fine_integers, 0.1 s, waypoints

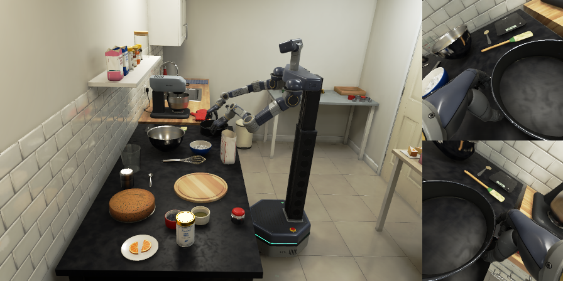R 576 -317 51, -3 21 -98, 99 17 1, 49, tips 14 3 124, 14 90 125, 6 44 73, -10 40 65, -21 39 59. L 534 -91 52, 4 -21 -98, -97 -24 1, 71, tips 14 -4 124, 21 -91 126, 4 -89 125, -12 -90 122, -28 -91 109. Base. Camera 632 2154 948, -2 -92 -40, -100 1 3
57632,-31724,5148,-19154,-22789,-2147,4854,1373,340,12441,1444,9002,12525,639,4385,7256,-984,4040,6475,-2132,3916,5862,53408,-9134,5152,23634,-18388,2431,7070,1393,-411,12441,2064,-9080,12558,412,-8882,12534,-1242,-8963,12163,-2754,-9083,10865,0,0,0

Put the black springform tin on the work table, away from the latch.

57617,-33223,6148,-19148,-22781,-2149,4930,1473,240,12441,1460,9144,12573,639,4387,7443,-985,4041,6560,-2154,3919,5893,52918,-8129,6152,23630,-18520,2419,7340,1545,-206,12422,2105,-9048,12507,412,-9149,12534,-1239,-9190,12161,-2723,-9188,10824,-8,20,-1
